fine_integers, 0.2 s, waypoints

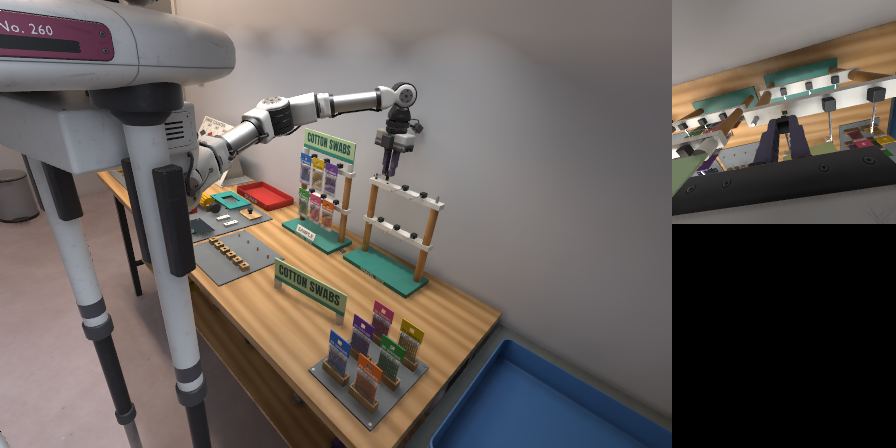R 790 -289 1110, -2 1 -100, -32 -95 0, 15. Base. Camera -168 -572 1404, 81 37 -45, 46 -88 10
79019,-28883,110980,-30978,5058,299,1469,0,0,0

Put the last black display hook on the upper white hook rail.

79333,-29243,110730,-30994,5051,215,0,-7,-3,0
